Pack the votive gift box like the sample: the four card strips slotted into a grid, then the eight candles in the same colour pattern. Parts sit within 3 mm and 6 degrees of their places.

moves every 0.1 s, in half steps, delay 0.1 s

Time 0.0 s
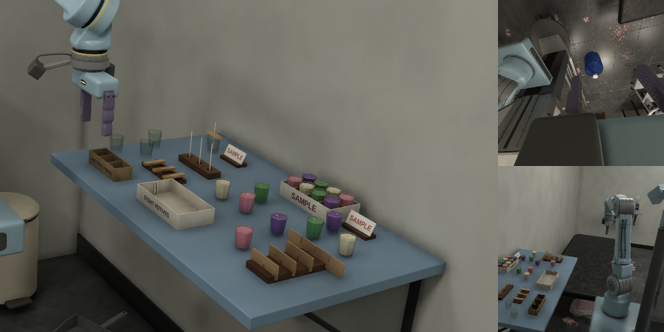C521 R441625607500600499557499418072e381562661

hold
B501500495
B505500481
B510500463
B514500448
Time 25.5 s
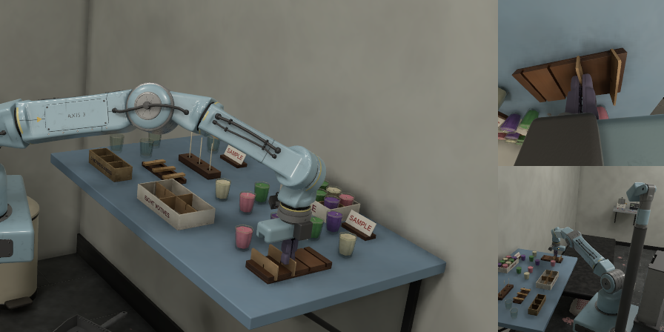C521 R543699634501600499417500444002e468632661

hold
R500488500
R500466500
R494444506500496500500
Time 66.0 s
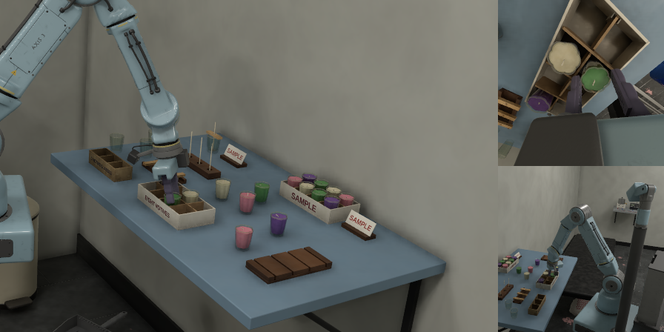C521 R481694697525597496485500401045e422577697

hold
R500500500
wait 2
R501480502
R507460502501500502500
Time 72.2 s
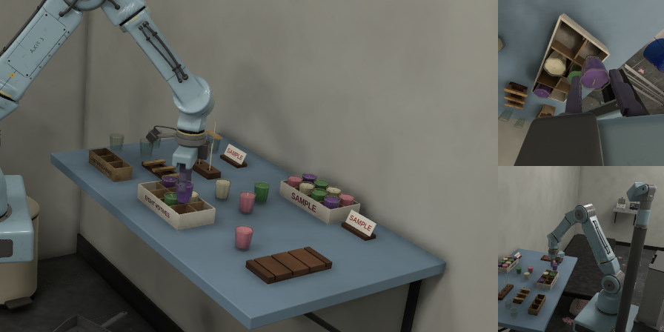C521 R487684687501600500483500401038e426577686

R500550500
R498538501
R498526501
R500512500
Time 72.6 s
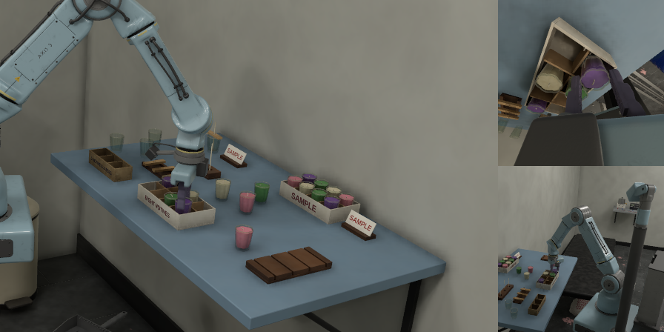C521 R487694687501600500483500402038e432582687

R502506499500500500510
R500502500500500500509
hold
hold
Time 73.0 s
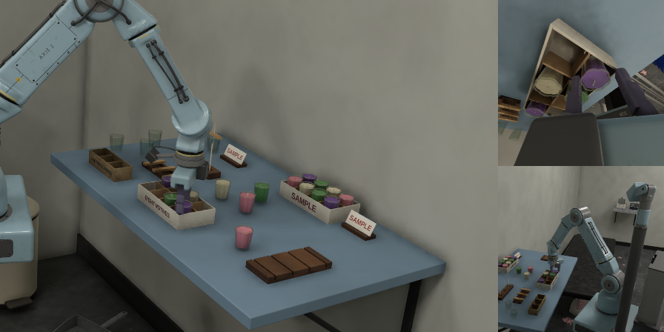C521 R487695687501600500483500402047e433582687

hold
hold
R501478502
R505458507500498500500
R526454527500492500500
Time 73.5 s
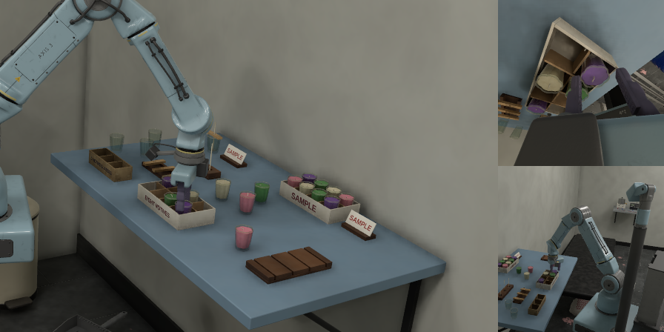C521 R487692687501600500483500402047e432582687

R551464548500484500503
R571480568500478500500
R577492575500476500500
R583498579500474500500
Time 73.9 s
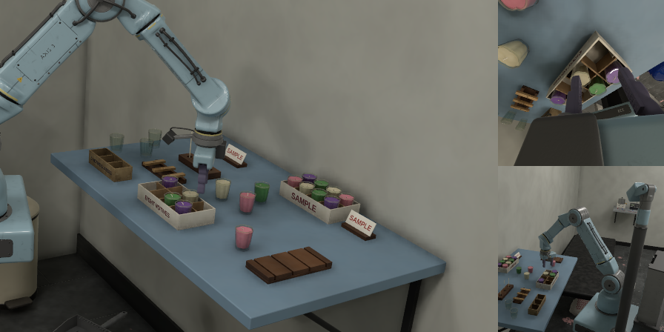C521 R498685699501600500495500400050e433583690

R583500579500476500500
R580500578500476500500
R583500579500474500500
R576498573500476500503
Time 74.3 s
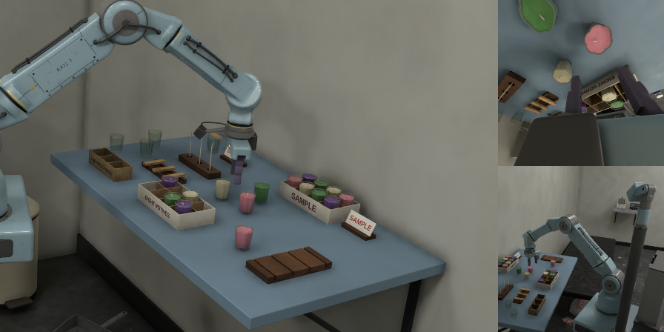C521 R516685716500600499515499401050e444596698

R568498567501480497500
R554508551501484497500
R535518534500490500500
R521518518500494500500
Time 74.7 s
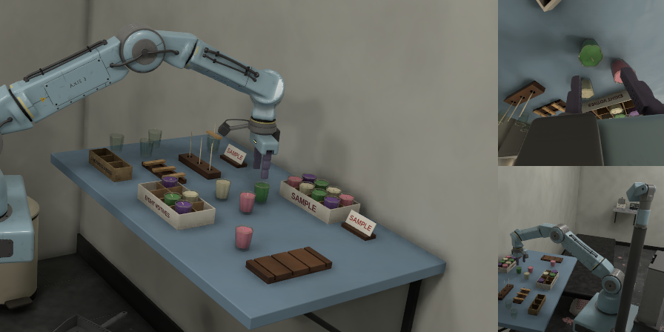C521 R529686729500600499529499404053e453611705

R506514506
hold
hold
hold
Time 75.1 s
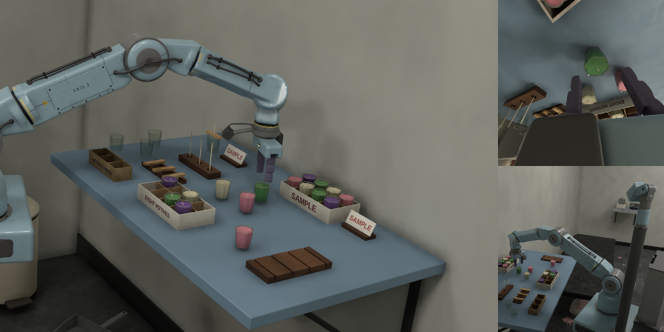C521 R531688731501600499530499405053e456617706

R499514498
R501528497502502499497
R501534497
R499528496500502500495
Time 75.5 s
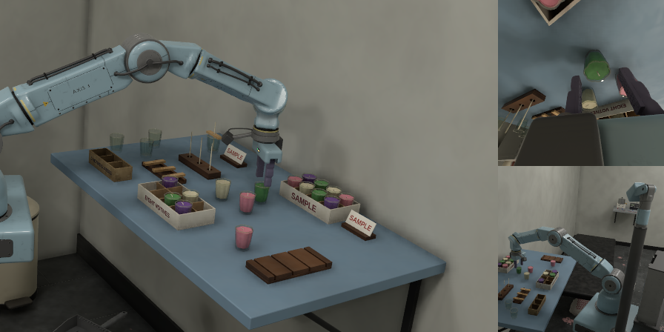C521 R531692730501600500529500404050e456617706

R500518494
R502510493
R502506495
R501502497
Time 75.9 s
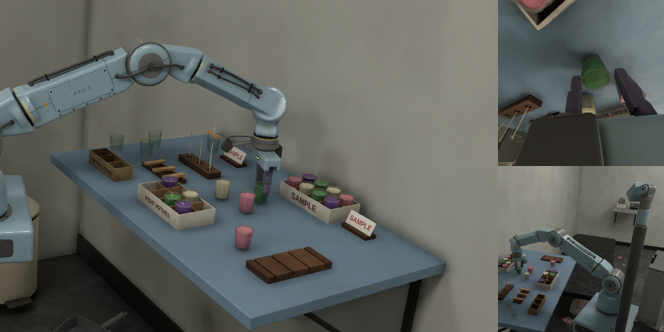C521 R531696729501600500529500404045e457619706

hold
R500500500500500500460
R500500500500500500460
R500500500500500500460
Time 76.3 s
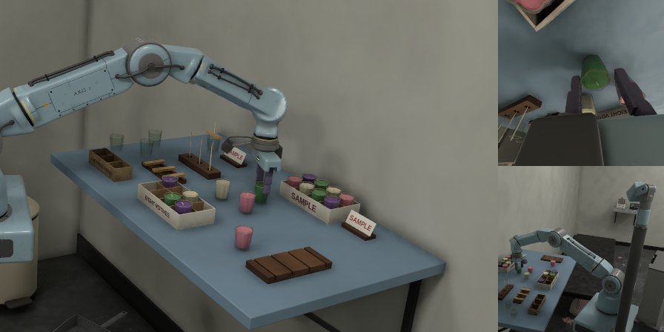C521 R531696729501600500529500404042e457619705

R500500500500500500461
hold
hold
R500496500
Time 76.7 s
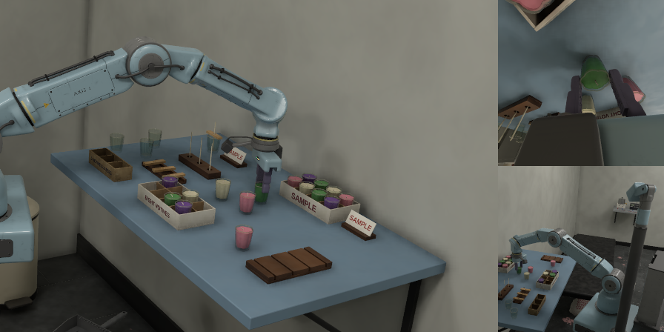C521 R531696729501600500529499404038e457619705

R500478500
R500454500
R497430499
R490422497500502500500
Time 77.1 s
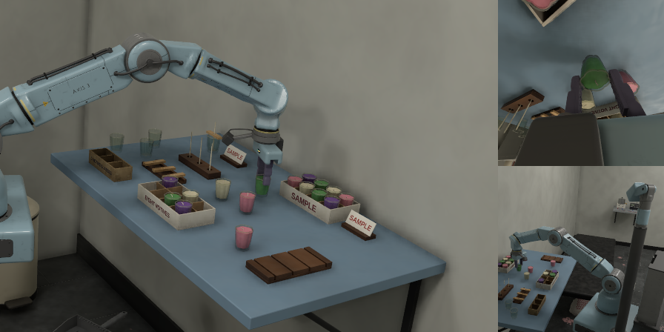C521 R531689729501600500529500404038e456617705

R462438488500510500500
R431466480500518500500
R414484473500524500500
R405494470498526501500e430416495
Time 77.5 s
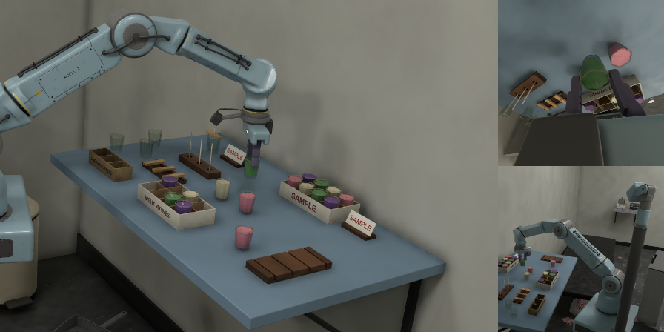C521 R521678726501600500519500402038e448603703

R400500468499528503500e428424495
R395498467501528502500
R397498466500528500500
R403500471498526501500
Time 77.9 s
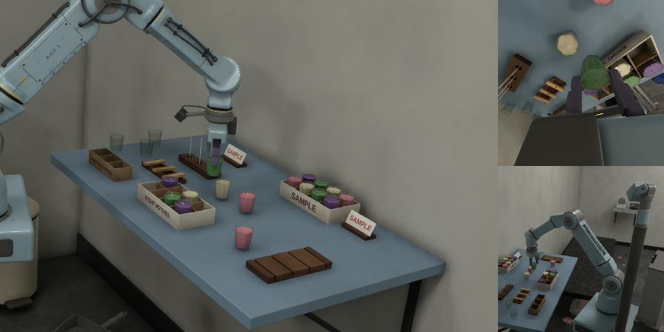C521 R499678718501600500498500400038e433586701

R419508475499522503500
R447516483501514502500
R473518490500508500500
R489514498
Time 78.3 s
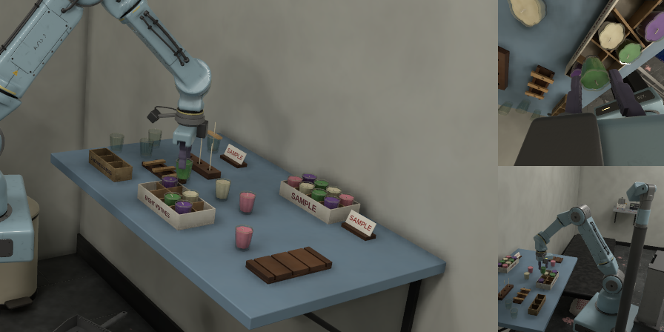C521 R484680713501600500484501401038e422578698

R498508501
hold
hold
R502502499
R502518499498498501500
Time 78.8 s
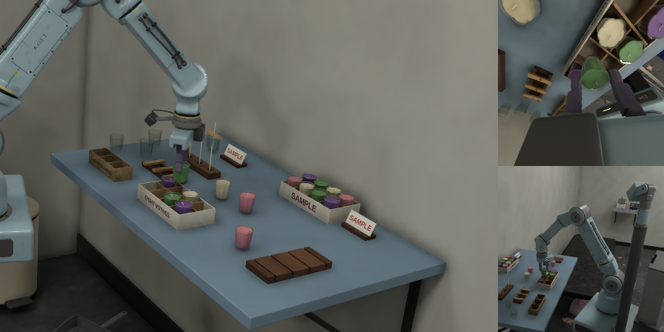C521 R483682713501600500483500401038e422578699

R503538501498496501500
R501550502
R500550500
R500540500
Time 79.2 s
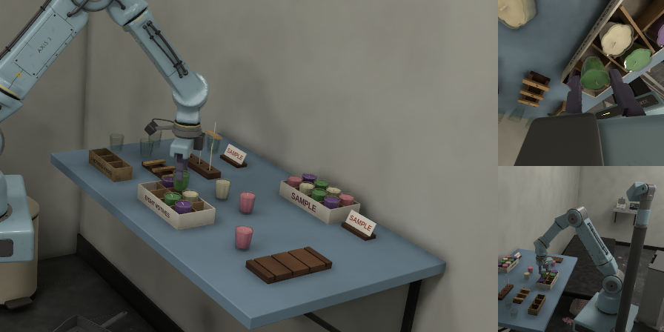C521 R483689713501600499485499401038e426581700

R500526500
R500512500
R500506500500500500510
R500502500500500500509
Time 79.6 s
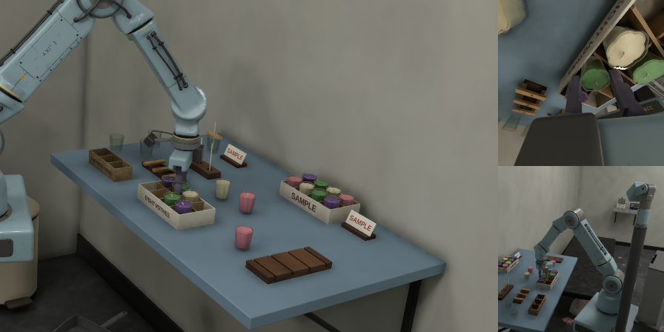C521 R483695713501600499485500401038e430584702

hold
hold
hold
hold
hold
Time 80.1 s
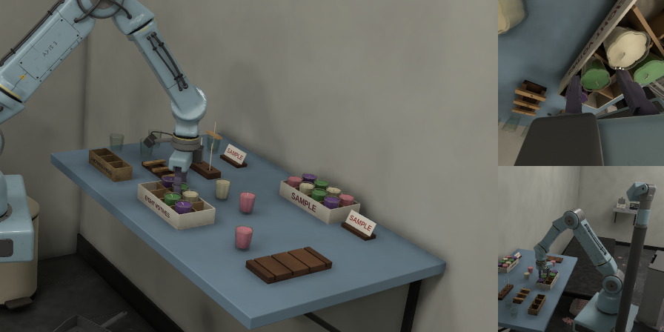C521 R483695713501600499485500401047e430584702

hold
R501482502
R505462502
R526454501500496500500
R552458498500494500503
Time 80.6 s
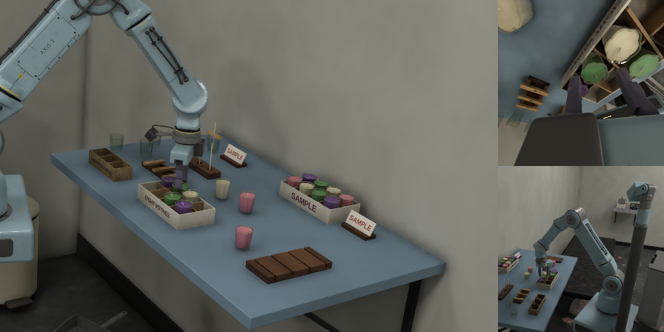C521 R484690714501600499485500401047e428582701

R578474498500494500500
R595490498500492500504
R605498497500490500500
R602498496500490500500
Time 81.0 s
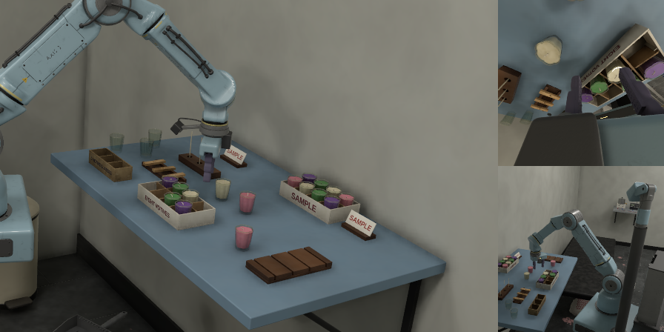C521 R502685713501600499491499400051e434587700

R590498496502492499500
R582502499502494499500
R555512500500496500500
R528520501
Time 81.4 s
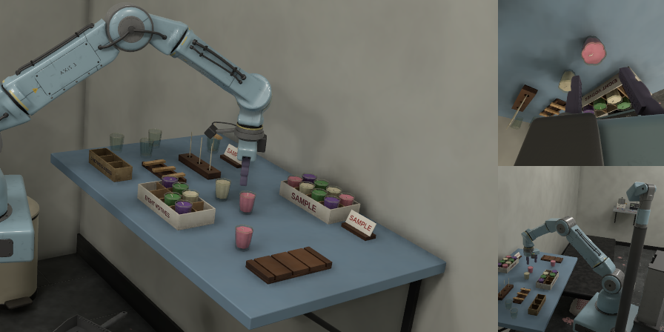C521 R521685713500600500497500400051e447599699

R513518500
R504510499
R500504500
hold
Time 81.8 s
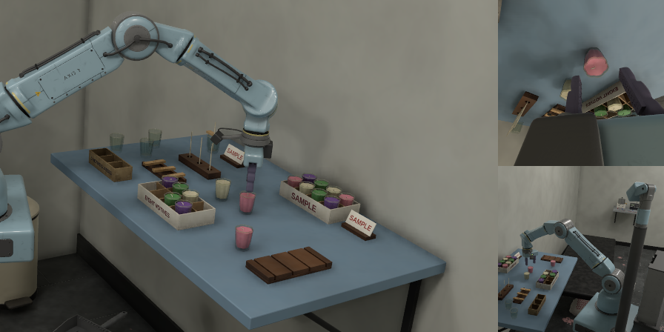C521 R524688713500600499497499400051e450604700

hold
R498514501
R498528501
R498532501
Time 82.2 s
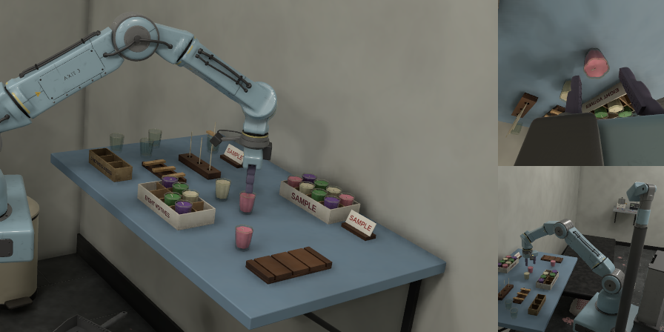C521 R523690713500600499497499400051e451604700

R497526497502500499494
R498520494
R501512491
R500506494
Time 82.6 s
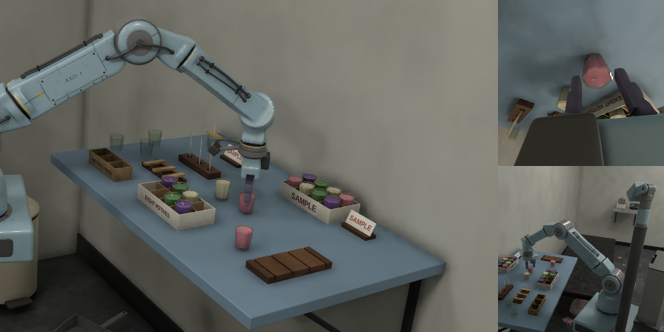C521 R523696712501600500497500400045e452606699

hold
hold
R500498500498500501460
R500498500498500501460
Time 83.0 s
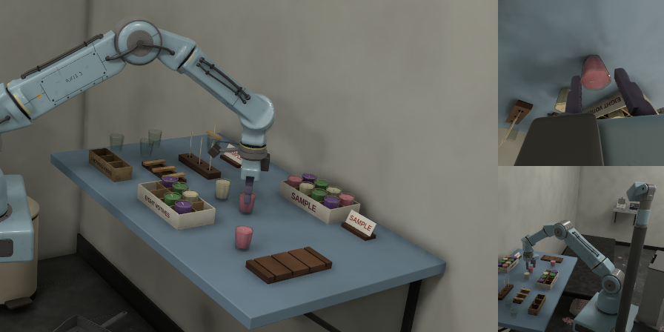C521 R523696712501600500497500400045e452606699

R500500500500500500460
R502502499500500500461
hold
R500502500
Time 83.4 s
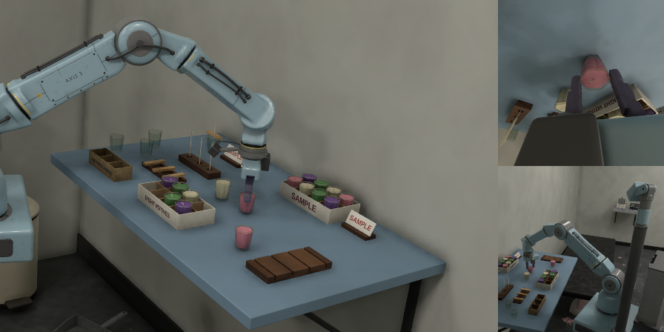C521 R523696712500600499497499400038e452607699

R500498500
R500480500
R500458500
R498434501
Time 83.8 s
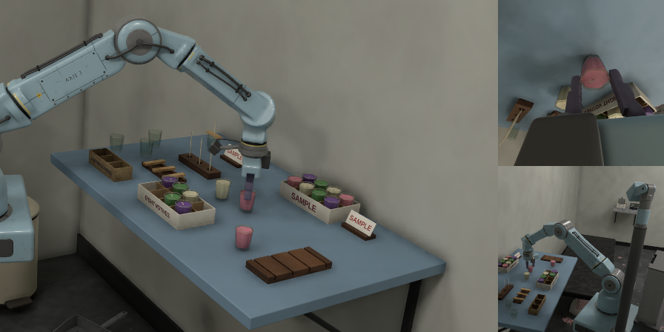C521 R523693712500600499497499400038e452606699

R492426501
R463438503500502500500
R429460508500504500500
R407478512500506500500
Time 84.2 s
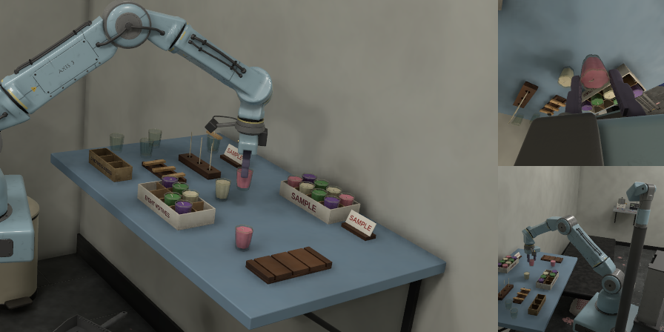C521 R518680712501600500496500400038e446598698

R397492509500508500500
R393500510500508500500
R393500510500506500500
R393500510501508502500
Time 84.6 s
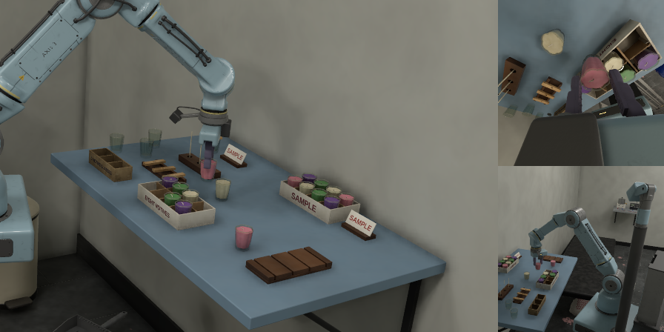C521 R495678714502600500491500400038e431583698

R399500508499508503500
R406500510498506501500
R414502509500506500500
R441510506
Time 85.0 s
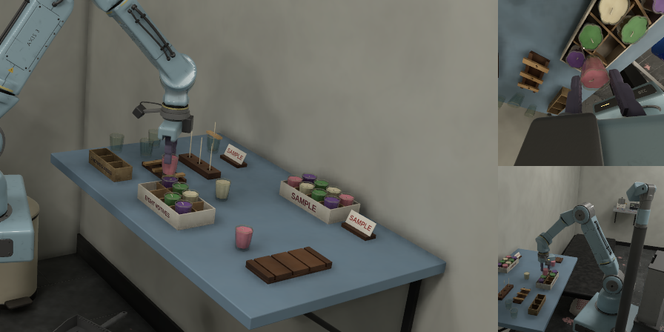C521 R473678716501600500485500401038e416574698

R465518504
R486518503
R496510499
R500504500
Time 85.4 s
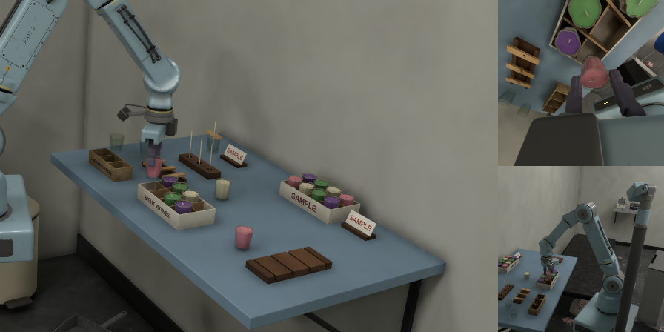C521 R467681716501600500484500401038e412572698

R500502500
hold
hold
R501518502500502500500
R501538502
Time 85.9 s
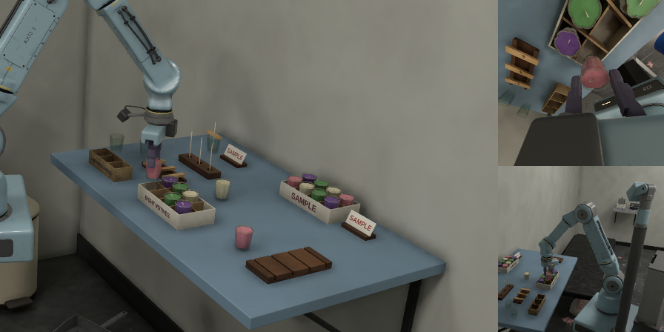C521 R467682716501600500484500401038e412572698

R503550501
R500548500
R500538500
R500522500
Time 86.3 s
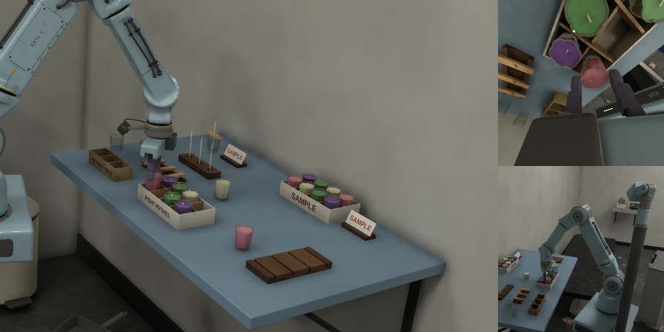C521 R467692716501600500483500401038e419576701

R500510500
R500506500498500501510
R500502500498500501509
R500500500500500500500
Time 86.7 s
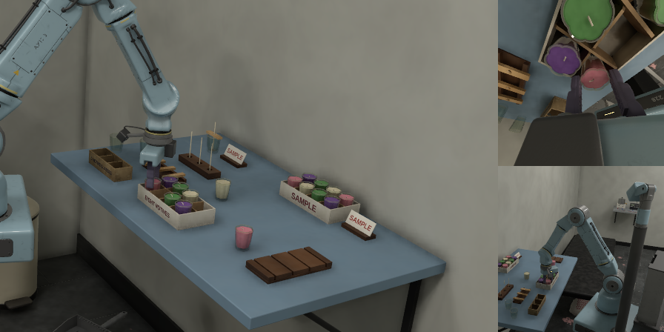C521 R467695716501600500484500401039e421578702

hold
hold
hold
R501480502
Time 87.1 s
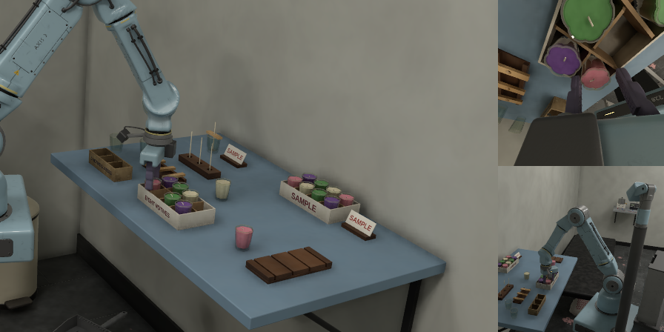C521 R467695716501600500484500401047e421578702

R504462499
R521456482500504500500
R543464459500508500500
R562478440500512500500
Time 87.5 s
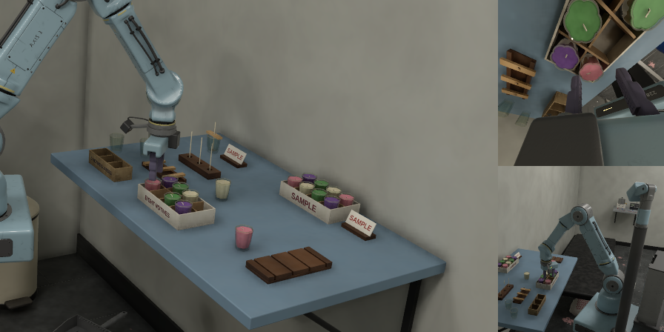C521 R470688714501600500482500402047e418575700

R572490428500514500503
R576498427500516500500
R576500427500516500500
R577498424500516500500
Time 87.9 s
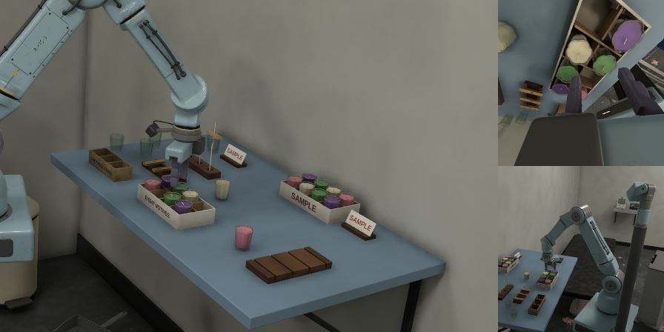C521 R486685699501600500471500404050e425578694

R579498423500516500500
R574500427500514500500
R574500427499514498500
R577498424499516498503
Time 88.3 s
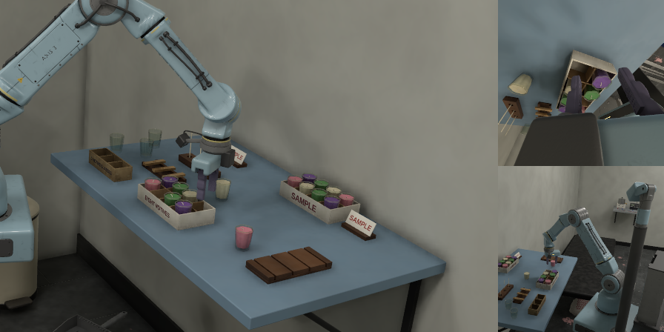C521 R503685683500600499460499408050e436585688

R574498427500516500500
R572500432500514500500
R562502440500512500500
R542510458500508500500
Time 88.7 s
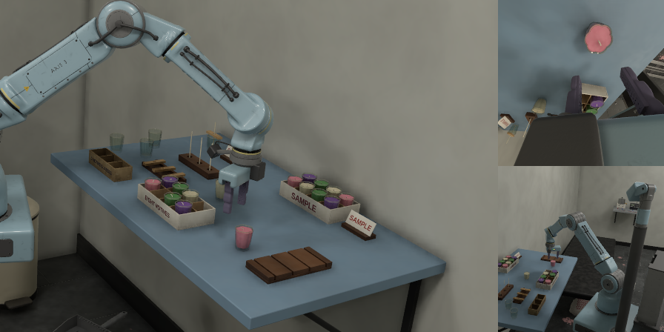C521 R519685668500600499450499413053e447594681

R524520477501506497500
R511520490
R503512497
hold
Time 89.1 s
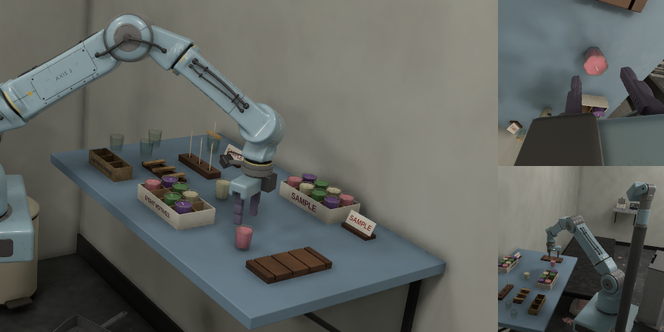C521 R524688663501600500447500415053e452600678

hold
R500502500
hold
R500500500
hold
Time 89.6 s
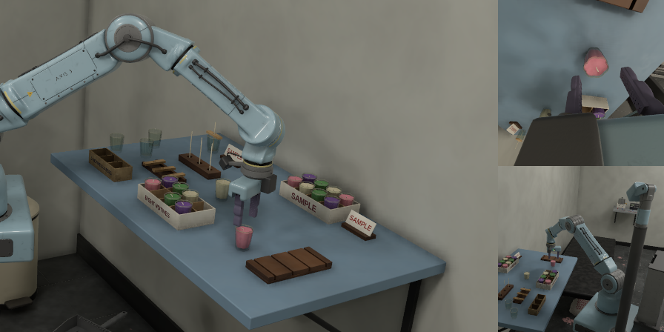C521 R524688663501600500447500415053e452600678

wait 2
R500514500
R500526500499500503497
R500530500
R498524501500502500492
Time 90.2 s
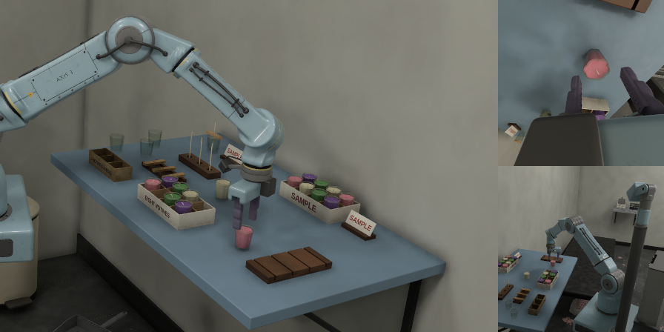C521 R524691663500600499447499415053e453602678

R494518496
R495512493
R498506494
R499502498
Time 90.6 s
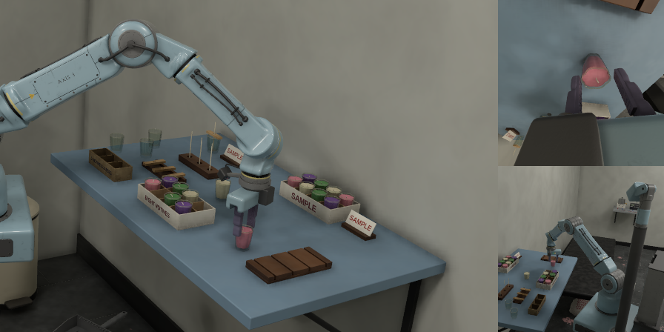C521 R523695662500600499446499416045e454603677

hold
R500500500500500500460
R500500500500500500460
R500500500500500500460
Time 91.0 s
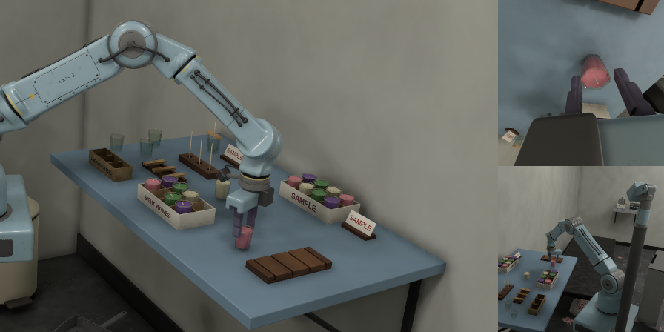C521 R523696662500600499446499416043e454603677

R500500500500500500490
R500500500500500500490
R500500500500500500490
R500496500
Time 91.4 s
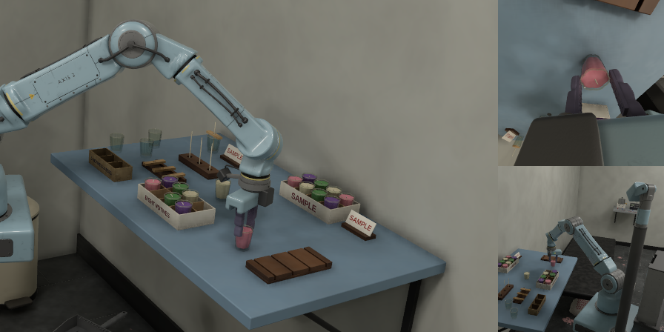C521 R523696662500600499446499416038e454603677

R500480500
R500460500
R500440500500498500500
R498428505
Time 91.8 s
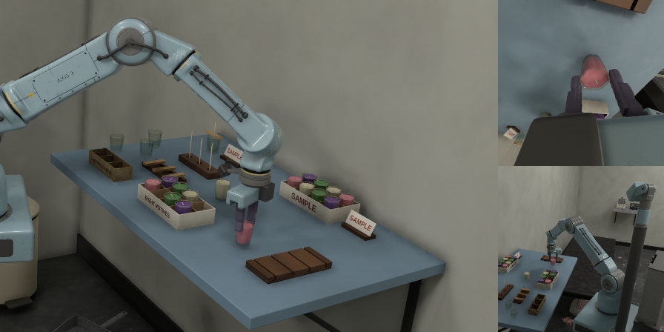C521 R523691662500600499446499416038e453601677

R478438527500490500500
R459458553500482500500
R445478568500476500500
R437492575500474500500
